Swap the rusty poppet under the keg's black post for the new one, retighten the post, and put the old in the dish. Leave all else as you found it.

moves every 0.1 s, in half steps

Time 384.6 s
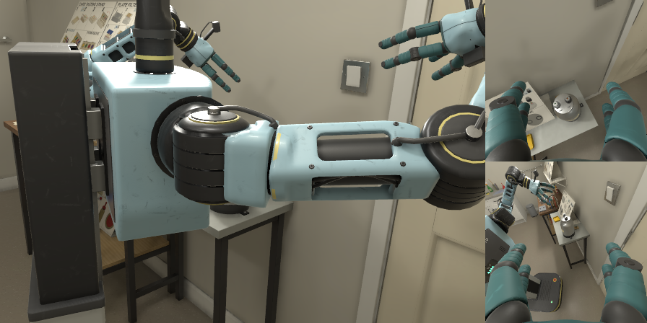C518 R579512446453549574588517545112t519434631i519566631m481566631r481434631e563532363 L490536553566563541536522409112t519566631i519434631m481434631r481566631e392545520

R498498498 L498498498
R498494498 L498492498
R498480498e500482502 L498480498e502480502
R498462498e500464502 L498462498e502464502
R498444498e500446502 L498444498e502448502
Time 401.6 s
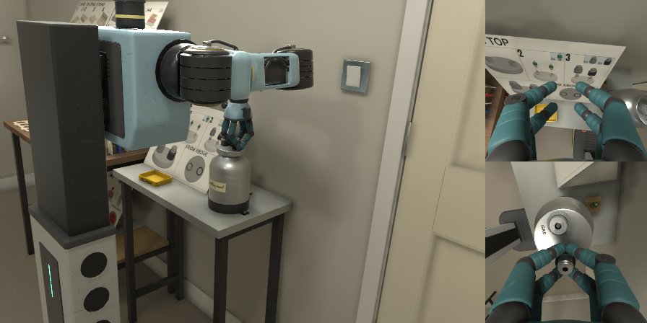C518 R502591568500600500575500567000t519493629i519507630m481505630r481493630e532525498 L457567619536585540575500434026t519521631i519479631m481479631r481521631e362523586

R498498494500350500500e498502502
R498498494500350500500
R498496494500350500500
R500496494500352500500e498500502
R500496494500352500500
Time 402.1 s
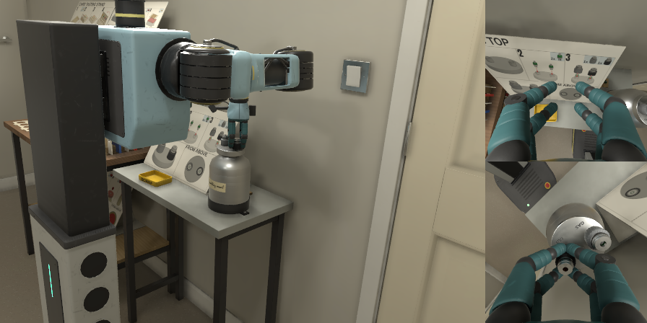C518 R501591568500600500481500598000t519493629i519507630m481505630r481493630e532525498 L457567619536585540575500434026t519521631i519479631m481479631r481521631e362522586

R500498494500352500500
R500498494500352500500
R500498494498352500500e496496504
R502496494500352500500
R502496494500352500500
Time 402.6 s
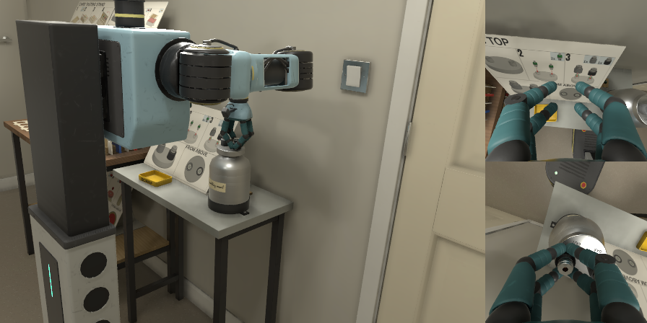C518 R501591568500600500406500534000t519493629i519507630m481505630r481493630e532525498 L457567619536585540575500434026t519521631i519479631m481479631r481521631e362523586

R502496494500352500500
R502498494500352498500e496500504
R502498494500352498500
R502496494500350500500
R502496496500350500500
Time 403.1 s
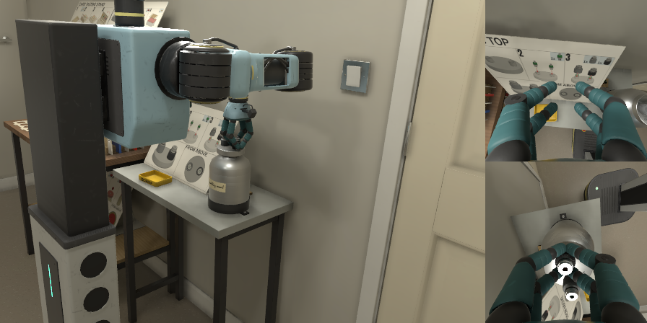C518 R501591568500600500416500446000t519493629i519507630m481505630r481493630e532526498 L457567619536585540575500434026t519521631i519479631m481479631r481521631e362522586

R502496496500360500500t499506497i500485492m500487493r500515492e498498502
R502496496500376500500t499501499i500494496m500496497r500506496
R502496496500406500500t499494501i500505500m500507500r500496500
R502498496500444500500t499492502i500509501m500510501r500492501
R502498496502474500500t500492502i500509501m500511502r500492501
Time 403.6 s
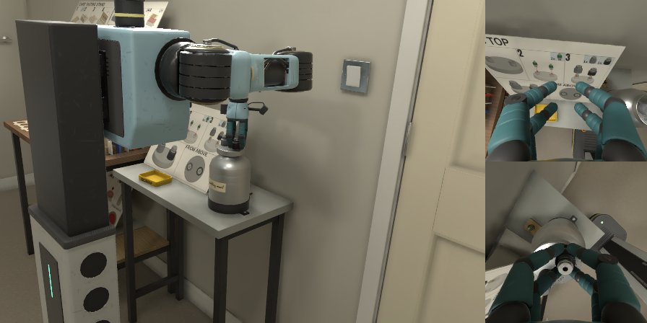C518 R501590568500600499489499401006t519488630i519510630m481510630r481489630e532526498 L457567619536585540575500433026t519521631i519479631m481479631r481521631e362522586

Rt500494502i500507501m500509502r500493501
Rt500498501i500503501m500504501r500497501
Rt500501500i500501500m500501500r500499500
R498498498500504500500i500499500m500499500r500501500
R498496498500530500500
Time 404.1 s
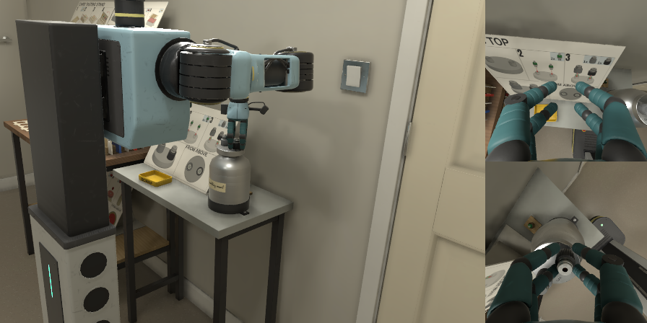C518 R501590568500600500492500400016t519484631i519516631m481517631r481483631e532526498 L457567619536585540575500433026t519521631i519479631m481479631r481521631e362522586

R500494498500560500500
R500494496500596500500m500499500e498494504
R500494496500622500500
R500494496500638500500
R500492498500646500500
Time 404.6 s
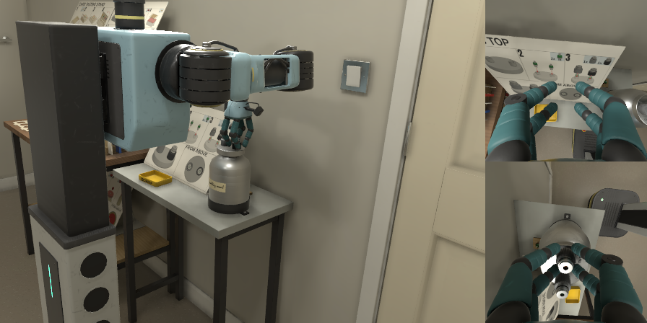C518 R501589568500600500435500424015t519484631i519515631m481516631r481484631e532525498 L457567619536585540575500434026t519521631i519479631m481479631r481521631e362523586

R500494498500648500500e498492502
R500494498500648500500
R500496496500648500500
R500498496500648500500
R500498496500648500500e498496504
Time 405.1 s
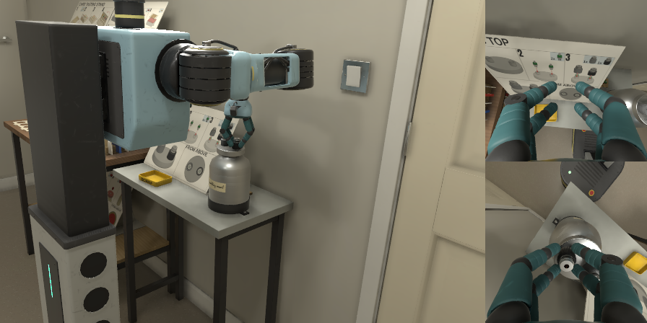C518 R501589568500600500403500526015t519484631i519515631m481515631r481484631e532524498 L457567619536585540575500433026t519521631i519479631m481479631r481521631e362523586

R500498498500648500500
R500498498500648500500
R500500496500648500500
R500500496500648500500e500498502
R500498496500648500500
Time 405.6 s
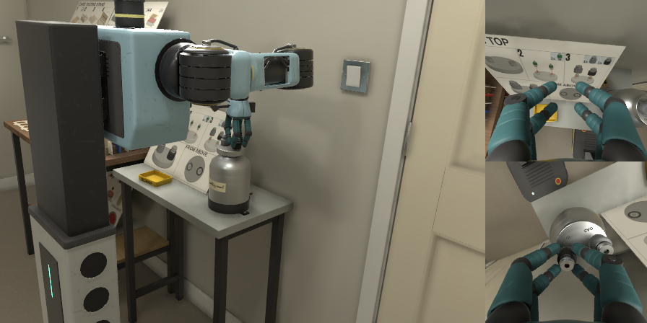C518 R501589568500600499472501596015t519484631i519515631m481515631r481484631e532524498 L457567619536585540575500434026t519521631i519479631m481479631r481521631e362523586

R500498496500648500500
R500498498500648498500
R500498498500650498500e500498502
R500500498502648498500
R500500496502648500500e500494502
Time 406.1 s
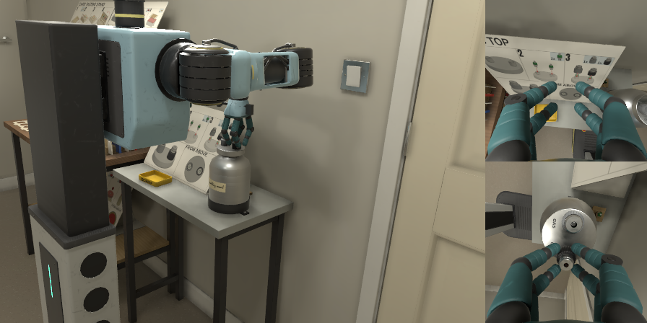C518 R501589568500600499568500573015t519484631i519515631m481515631r481484631e532524498 L457567619536585540575500434026t519521631i519479631m481479631r481521631e362523586

R500502496502648500500
R500502496500648500500
R500504496500648500500e498498504
R498504496500648500500
R500504498500646498500t500506500i500495500m500495500r500505500
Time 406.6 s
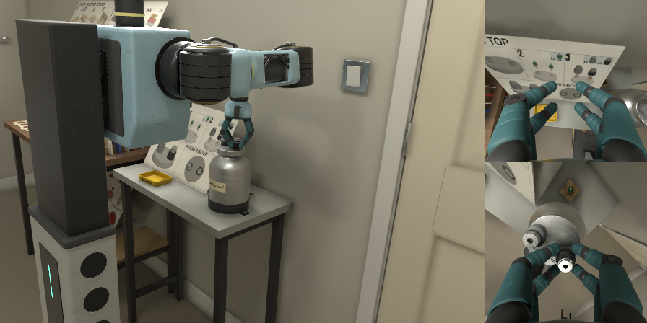C518 R501589568500600499599500489015t519484631i519515631m481515631r481484631e532523498 L457567619536585540575500434026t519521631i519479631m481479631r481521631e362522586

R500504498500634498500e498498502
R500504498500612498500t500506500i500495500m500495500r500505500
R500502496500576500500t500500499i500495500m500495500r500505500
Ri500495500m500495500r500505500
Ri500499500m500495500r500499500
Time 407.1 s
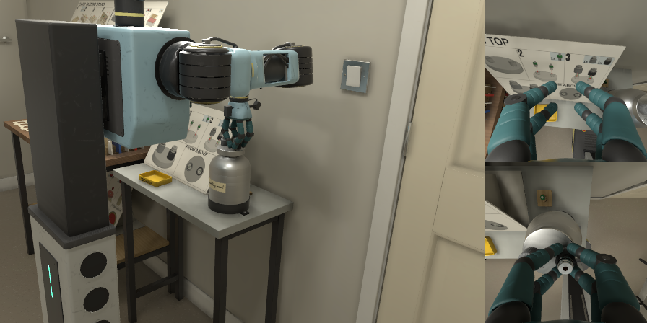C518 R501590568500600499568499427004t519488631i519509631m481509632r481491632e532523499 L457567619536585540575500434026t519521631i519479631m481479631r481521631e362522586

Rt500503499i500497498m500497498r500503498
Rt500509497i500491495m500491495r500511495
Rt500513495i500484492m500485491r500518491
R500498498502484500500t500513494i500483491m500483490r500519490
R500498496502456500500t500511495i500483491m500483491r500517491
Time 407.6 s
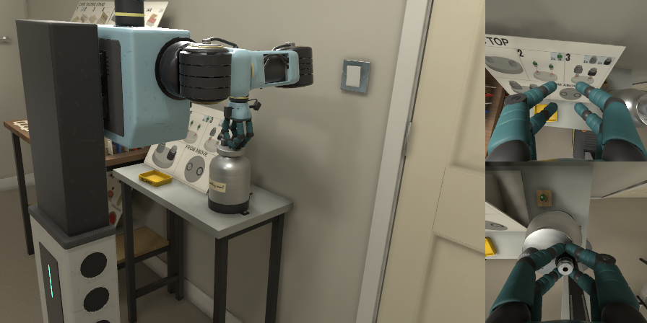C518 R501590568500600499570500429000t519493629i519506630m481506630r481493630e532523498 L457567619536585540575500434026t519521631i519479631m481479631r481521631e362522586

R500498496502420500500e498498502 Le502502502
R500498496500390500500
R498496498500368500500
R498496496500358500500
R498496496500354500500e500502502
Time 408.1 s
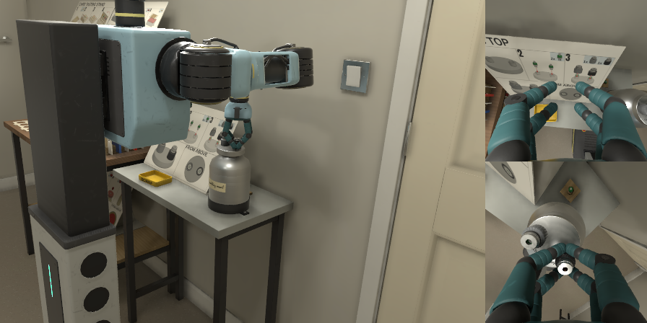C518 R502590568500600500600500501000t520494629i519506630m481505630r481493630e532524498 L457567619536585540575500433026t519521631i519479631m481479631r481521631e362522586

R498498496500352500500
R498496496500352500500
R498496494500352500500e498500504
R498496494500352502500
R498496494500350502500
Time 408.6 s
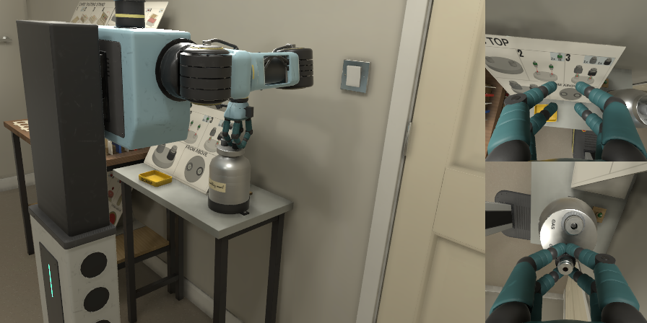C518 R501590568500600500551500586000t520494629i519506630m481506630r481493630e532524498 L457567619536585540575500434026t519521631i519479631m481479631r481521631e362523586

R500498494500350502500
R500498494500350500500e498498504
R500496494500352500500
R500496494500352500500
R500496494498352500500
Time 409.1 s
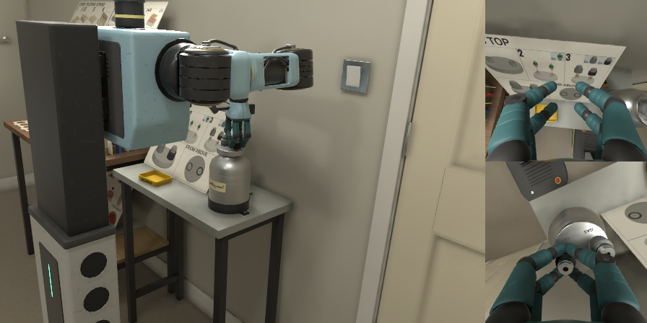C518 R501590568500600500452500588000t520494629i519506630m481506630r481494630e532524498 L457567619536585540575500434026t519521631i519479631m481479631r481521631e362523586

R500498494500352500500e498502502
R500498494500352500500
R500496494500352500500
R502496494500352500500
R502496494500352500500e498500502
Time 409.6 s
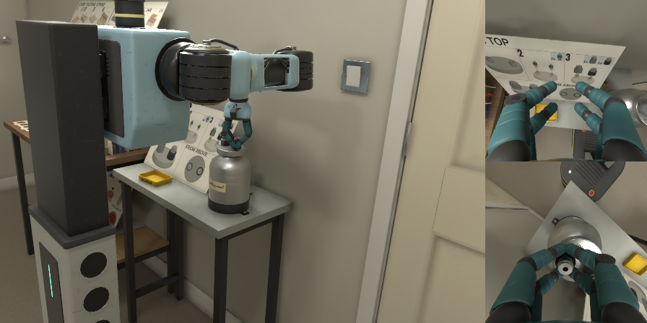C518 R501590568500600500400500504000t520494629i519506630m481506630r481494630e532525498 L457567619536585540575500433026t519521631i519479631m481479631r481521631e362523586

R502496494500350500500
R502498494500350500500
R502498494500352500500
R502496496500352500500e498496502
R502496496500360500500t499507497i500486493m500486493r500514493
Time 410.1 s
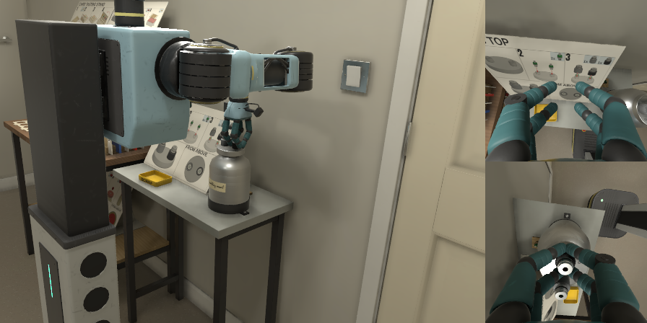C518 R501590568500600499445499417000t520494629i519506630m481505630r481493630e532526498 L457567619536585540575500433026t519521631i519479631m481479631r481521631e362522586

R502496496500376500500t499500499i500495497m500495497r500505497
R502496496500406500500t499493501i500506500m500506500r500495500
R502498496502444500500t499491502i500510501m500510501r500491501
Rt499491502i500510501m500510501r500491501
Rt499494502i500509502m500508502r500492502
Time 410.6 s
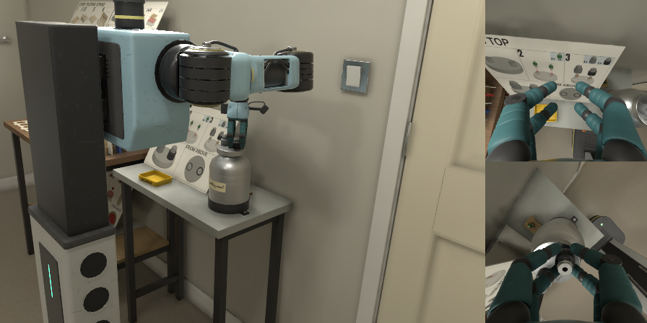C518 R501590568500600500493500400014t519484631i519515630m481515631r481485631e532526498 L457567619536585540575500433026t519521631i519479631m481479631r481521631e362523586

Rt500498501i500503501m500503501r500495501
Rt500501500r500499500
R498498498500504500500i500499500m500499500r500501500
R498496498500528498500
R500494498500560498500e496496504
R500494496500596500500r500501500
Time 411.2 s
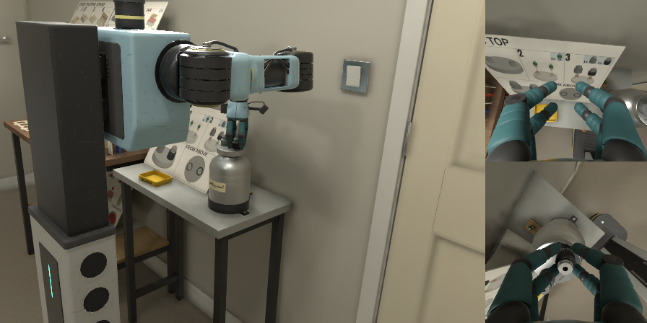C518 R501590568500600500481500402015t518484631i519516631m481516631r481484631e532525498 L457567619536585540575500434026t519521631i519479631m481479631r481521631e362523586

R500494496500622500500e498490502
R500494496500638500500
R500494498500646500500
R500494498500648500500
R500494498500648500500e498498502
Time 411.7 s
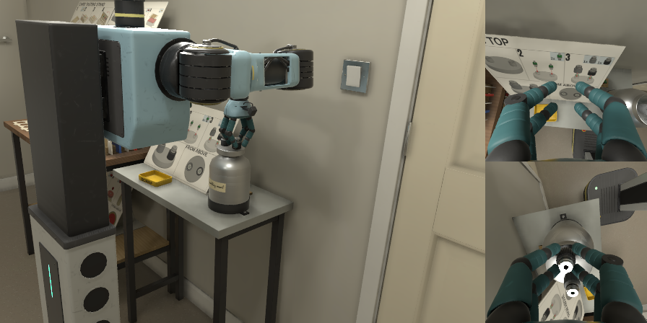C518 R501589568500600500410500456015t518484631i519516631m481516631r481484631e532525498 L457567619536585540575500433026t519521631i519479631m481479631r481521631e362522586

R500494496500648500500
R500496496500648500500
R500498496500648500500e498496504
R500500496500648500500
R500498498500648500500
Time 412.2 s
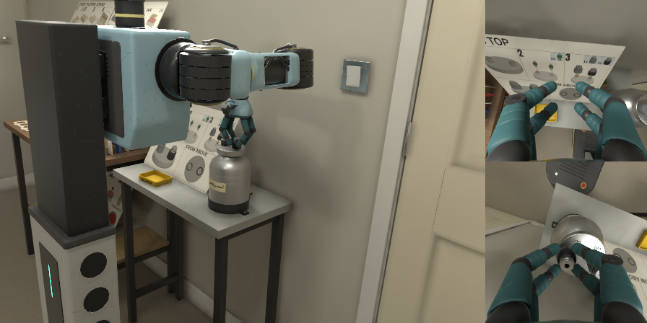C518 R501588568500600500416500554015t518484631i519516631m481516631r481484631e532524498 L457567619536585540575500434026t519521631i519479631m481479631r481521631e362523586

R500498496500648500500e500498502
R500498496500648500500
R500500496500648498500e498494502
R500500498500650498500
R500500498500650498500
